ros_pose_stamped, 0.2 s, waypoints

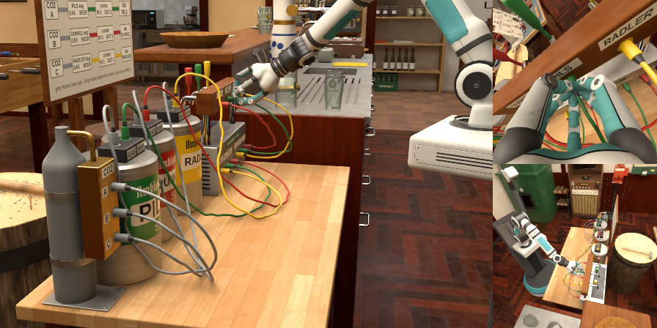R 773 58 266, 75 31 -58, -53 -24 -81, 8, tips 0 -10 142, 11 -3 143, 9 9 144, -9 9 144, -11 -3 143. Base. Camera -279 1492 547, 56 -79 -27, -82 -58 0
pose: {position: {x: 0.7726, y: 0.0585, z: 0.2656}, orientation: {x: -0.745, y: 0.486, z: -0.257, w: 0.378}}
gripper: {position: 0.0076}
thumb: {thumb_x: 0.0000, thumb_y: -0.0103, thumb_z: 0.1419}
index: {index_x: 0.0110, index_y: -0.0028, index_z: 0.1431}
middle: {middle_x: 0.0090, middle_y: 0.0086, middle_z: 0.1442}
ring: {ring_x: -0.0094, ring_y: 0.0086, ring_z: 0.1438}
little: {little_x: -0.0112, little_y: -0.0028, little_z: 0.1428}
base: {forward: 0.0000, left: 0.0000, turn_left: 0.000}

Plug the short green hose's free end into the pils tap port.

pose: {position: {x: 0.7705, y: 0.0568, z: 0.2659}, orientation: {x: -0.739, y: 0.484, z: -0.260, w: 0.389}}
gripper: {position: 0.0048}
thumb: {thumb_x: 0.0000, thumb_y: 0.0026, thumb_z: 0.1331}
index: {index_x: -0.0121, index_y: 0.0038, index_z: 0.1255}
middle: {middle_x: -0.0084, middle_y: -0.0120, middle_z: 0.1248}
ring: {ring_x: 0.0080, ring_y: -0.0113, ring_z: 0.1247}
little: {little_x: 0.0113, little_y: 0.0034, little_z: 0.1260}
base: {forward: -0.0003, left: -0.0001, turn_left: 0.000}
